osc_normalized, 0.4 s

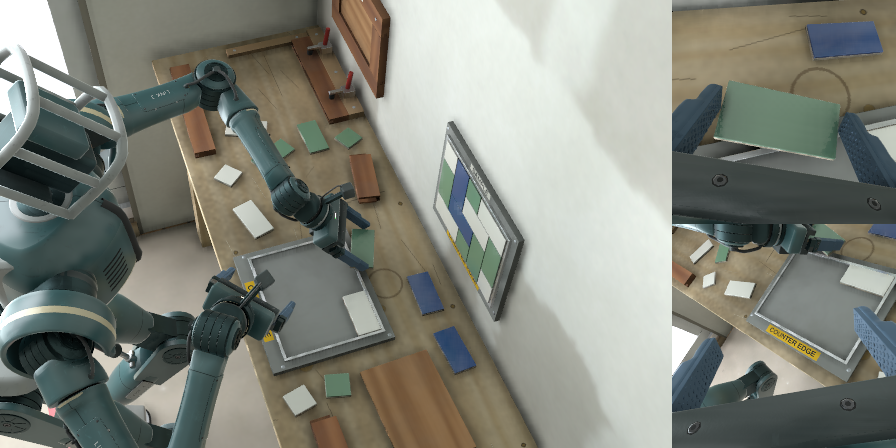R 375 -125 275, 33 73 -60, 82 -54 -20, 110. L 596 106 69, 70 -11 -70, -17 -99 0, 98. Base. Camera 381 -977 1562, 9 60 -79, 99 -12 2

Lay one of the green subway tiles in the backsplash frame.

[0.000, 0.000, 0.000, 0.000, 0.000, 0.000, -1.00, -0.163, -0.263, 0.001, 0.001, 0.004, -0.434, -0.62, 0.000, 0.000, 0.000]
